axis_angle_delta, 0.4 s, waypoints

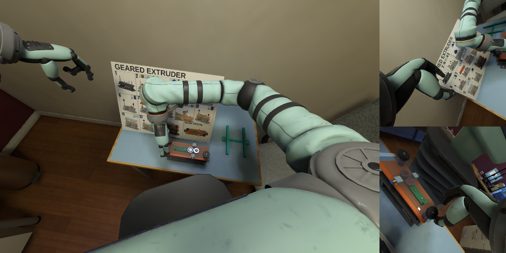R 321 -4 120, -1 0 -100, -97 22 0, 37, tips 7 17 103, 20 66 105, 5 66 105. L 462 164 341, 0 0 -100, -57 82 0, 25, tips 13 -13 105, 13 -65 106, 5 -36 62. Base. Head -17 55. Camera 125 -18 611, 44 -17 -88, -29 -96 4

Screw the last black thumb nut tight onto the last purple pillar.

right position: 1.6 -1.4 0.1; rotation: 0.62 -0.76 0.18 0.2; gripper: 4.4; thumb: 0.5 -0.6 0.1; index: 0.0 0.0 0.0; middle: 0.0 0.1 0.1
left position: -0.1 -0.2 0.1; rotation: 0.58 -0.77 -0.25 0.1; gripper: 2.5; thumb: 0.0 0.0 0.0; index: 0.0 0.1 0.0; middle: 0.0 0.0 -0.1
base: 0.0 0.0 0.0
